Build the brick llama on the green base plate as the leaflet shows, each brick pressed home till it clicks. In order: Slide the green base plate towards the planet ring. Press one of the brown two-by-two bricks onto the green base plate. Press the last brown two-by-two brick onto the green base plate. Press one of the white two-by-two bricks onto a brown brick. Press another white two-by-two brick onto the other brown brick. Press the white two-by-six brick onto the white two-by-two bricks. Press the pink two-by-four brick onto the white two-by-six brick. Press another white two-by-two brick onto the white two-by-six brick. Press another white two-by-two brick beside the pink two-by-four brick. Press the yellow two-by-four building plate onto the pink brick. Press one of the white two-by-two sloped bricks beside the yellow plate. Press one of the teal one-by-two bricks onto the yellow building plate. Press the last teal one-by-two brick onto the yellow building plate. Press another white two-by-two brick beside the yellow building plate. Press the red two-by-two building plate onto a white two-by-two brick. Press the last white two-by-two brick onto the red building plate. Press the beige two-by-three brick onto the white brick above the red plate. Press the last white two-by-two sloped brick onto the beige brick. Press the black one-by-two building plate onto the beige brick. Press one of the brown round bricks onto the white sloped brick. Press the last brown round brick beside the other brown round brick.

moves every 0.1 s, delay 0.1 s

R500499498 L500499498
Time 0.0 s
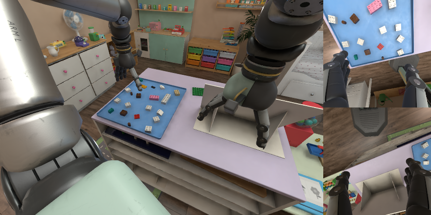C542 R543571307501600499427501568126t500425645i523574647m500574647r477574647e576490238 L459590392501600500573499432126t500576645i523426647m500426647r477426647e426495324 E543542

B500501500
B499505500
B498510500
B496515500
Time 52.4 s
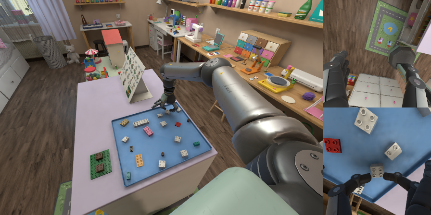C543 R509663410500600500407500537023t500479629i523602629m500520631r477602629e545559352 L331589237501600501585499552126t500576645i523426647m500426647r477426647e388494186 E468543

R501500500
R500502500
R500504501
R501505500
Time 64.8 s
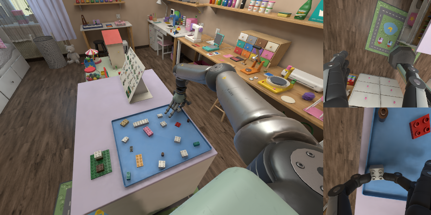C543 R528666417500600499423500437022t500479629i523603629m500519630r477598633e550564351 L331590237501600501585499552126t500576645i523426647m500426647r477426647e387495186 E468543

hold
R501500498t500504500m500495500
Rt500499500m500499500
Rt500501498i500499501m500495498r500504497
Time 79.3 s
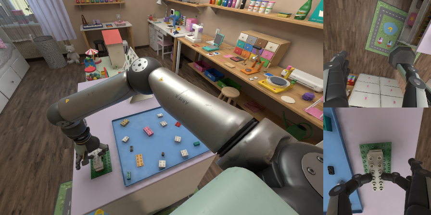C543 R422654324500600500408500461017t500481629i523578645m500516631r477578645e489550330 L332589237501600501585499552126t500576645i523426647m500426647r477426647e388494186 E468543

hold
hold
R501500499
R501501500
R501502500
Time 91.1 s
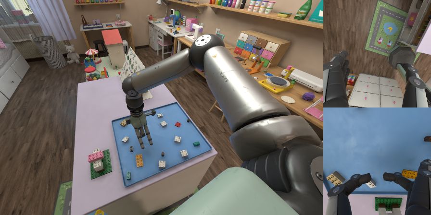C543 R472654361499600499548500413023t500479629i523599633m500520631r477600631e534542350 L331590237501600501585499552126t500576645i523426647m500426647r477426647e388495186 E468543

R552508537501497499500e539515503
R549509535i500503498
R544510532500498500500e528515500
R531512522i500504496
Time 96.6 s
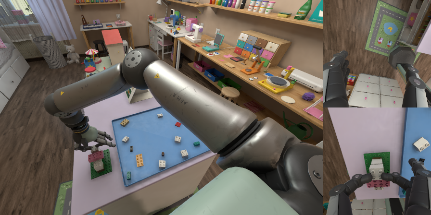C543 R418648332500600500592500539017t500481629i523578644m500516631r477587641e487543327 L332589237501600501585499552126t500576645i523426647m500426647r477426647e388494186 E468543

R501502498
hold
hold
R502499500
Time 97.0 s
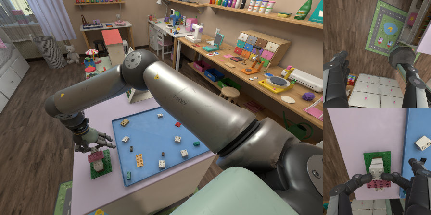C543 R419650332500600500592500539017t500481629i523578644m500516631r477587641e487544327 L332589237501600501585499552126t500576645i523426647m500426647r477426647e388494186 E468543

hold
hold
R502499500
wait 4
R502500500
R502501499
R502502499
R501503499
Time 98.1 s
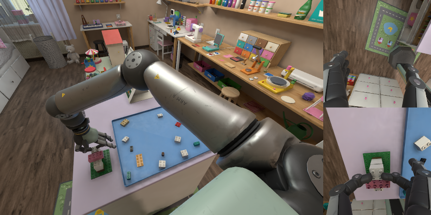C543 R419650332500600500592500539017t500481629i523578644m500516631r477587641e487544327 L332589237501600501585499552126t500576645i523426647m500426647r477426647e388494186 E468543

R502504500
R502505500
R503508499
R503509499
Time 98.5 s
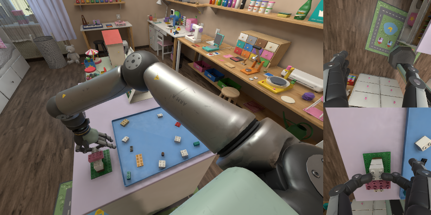C543 R418651332500600500592500539017t500481629i523578644m500516630r477587641e487545328 L331589237501600501585499552126t500576645i523426647m500426647r477426647e388494187 E468543

R503509499
hold
Ri500499501m500490497
hold
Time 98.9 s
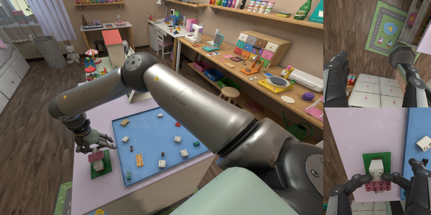C543 R418652332499600500592500539017t500481628i523578644m500516629r477587641e486546328 L331589237501600501585499552126t500576645i523426647m500426647r477426647e388494187 E468543

hold
R502503499t500504499m500495499
R502499499t500500501i500501499m500499500
R501497499t500499500m500501500
R501496499
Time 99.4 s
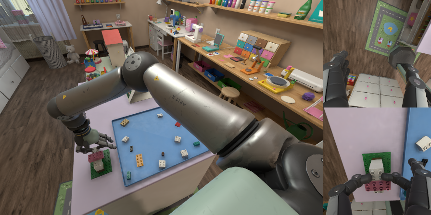C543 R419652332500600500592500539017t500481629i523578645m500516630r477587641e487545327 L331589237501600501585499552126t500576645i523426647m500426647r477426647e388494187 E468543

R502492499t500498500m500502500
R504489499t500499500
R509488500500501500500t500499500i500507497m500502500r500504497
R517489501500504500500i500515492r500508494
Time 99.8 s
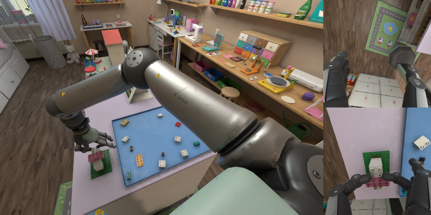C543 R420648332500600500592500539020t500479628i523580644m500518630r477588641e489542329 L332589237501600501585499552126t500576645i523426647m500426647r477426647e388494186 E468543

R533492501500511500500i500514492m500502500r500512491e526489519
R548496501500517500500i500513491m500501501r500510492
R557498502500523500500i500511492r500508494
R562501502499527500500
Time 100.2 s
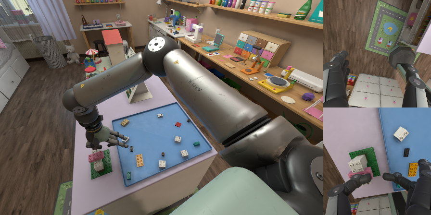C543 R439646332500600501599500515022t500479628i523596634m500519630r477599632e505539340 L332590237501600501585499552126t500576645i523426647m500426647r477426647e388494186 E468543

R562503502499529500500i500506496r500503497
R562506501499530499500
R561508501499531499500i500501499e550507515
R561510502500532500500e552506511
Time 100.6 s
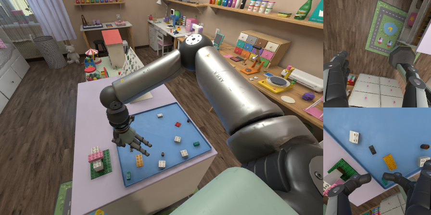C543 R466648333500600500595500470022t500479628i523601631m500519631r477602629e529542349 L331590237501600501585499552126t500576645i523426647m500426647r477426647e388495186 E468543

R561510502500533500500i500502498
R561510502500533499500i500503497
R561510502499532499500
R562511502499531500500
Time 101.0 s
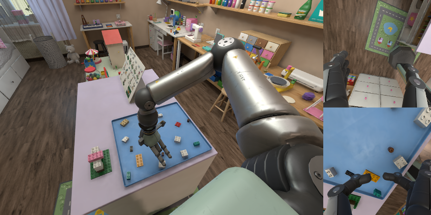C543 R488652334500600500573500432022t500479628i523600631m500519631r477602629e548544351 L331589237501600501585499552126t500576645i523426647m500426647r477426647e387494186 E468543

R562511502500529500500e562509490
R561511502500527499500
R556511502500523499500e558516480
R551512501500519500500e553521476
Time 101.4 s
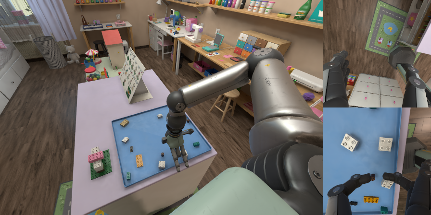C543 R515658335500600500538500407022t500479628i523600631m500519631r477602629e575550346 L331590237501600501585499552126t500576645i523426647m500426647r477426647e387495186 E468543

R537513501500511500500e537516481
R521514500
R508509500500501499500
R501502500
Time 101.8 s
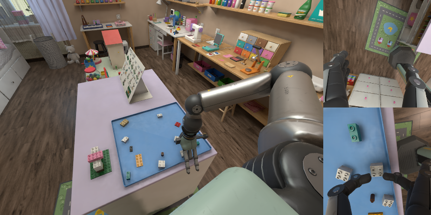C543 R528663335500600500524500403022t500479628i523600631m500519631r477602629e593556338 L331589237501600501585499552126t500576645i523426647m500426647r477426647e387495187 E468543

hold
hold
hold
hold
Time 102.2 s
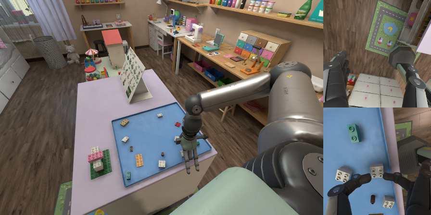C543 R528663335500600500524500403022t500479628i523600631m500519631r477602629e593556338 L331590237501600501585499552126t500576645i523426647m500426647r477426647e387495187 E468543

R500500499
R499500499
hold
hold
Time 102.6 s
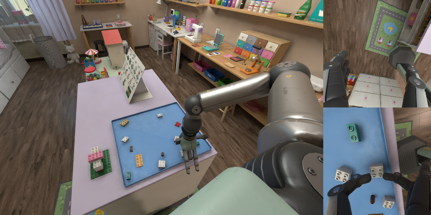C543 R528663335500600500524500403022t500479628i523600631m500519631r477602629e592556338 L331590237501600501585499552126t500576645i523426647m500426647r477426647e387495187 E468543

hold
R501501499500499501500
R501503499501498501500
R501505499
R501506499
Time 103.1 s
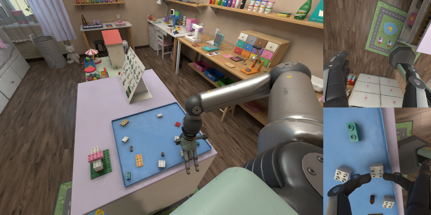C543 R528664335500600500525500403022t500479628i523600631m500519631r477602629e593557338 L331589237501600501585499552126t500576645i523426647m500426647r477426647e387495187 E468543

hold
hold
hold
R500500500t500503501i500502498m500496500
R499501500t500505501m500495500
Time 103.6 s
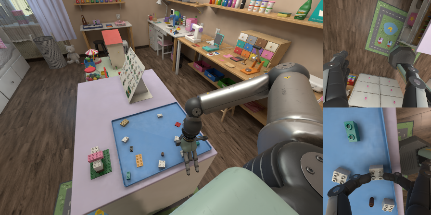C543 R528666335500600500526501403022t500479628i523600631m500519631r477602629e592558338 L331590237501600501585499552126t500576645i523426647m500426647r477426647e387495187 E468543

Rt500505500m500495500
Rt500504500m500495500
Rt500500499m500497498
R501499499t500502498i500501499m500493496r500497502
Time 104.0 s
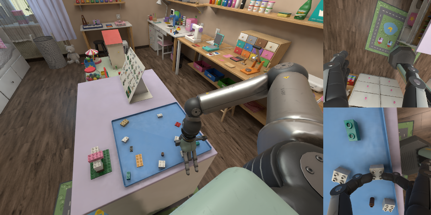C543 R528666335500600501526501403017t500482630i523600632m500516632r477602629e592558339 L331590237501600501585499552126t500576645i523426647m500426647r477426647e387495187 E468543

R501496499t500505496i500497502m500489493r500495504
R501491499t500506496i500494505r500494505
R500484499t500507496i500494505m500489495r500494505
R496479498i500496503r500494505
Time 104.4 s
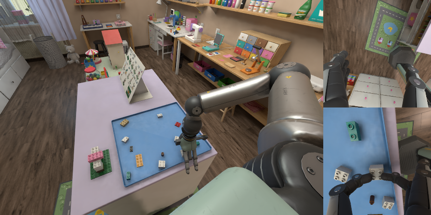C543 R528662335499600501526501403017t500481629i523593637m500516631r477596634e593556338 L331590237501600500585499552126t500576645i523426647m500426647r477426647e387495186 E468543

R481475496500505500500i500497502r500493505
R465474492499512500500i500497502r500493504
R451481490499517500500r500493504
R443489488500521499500i500498501r500493504
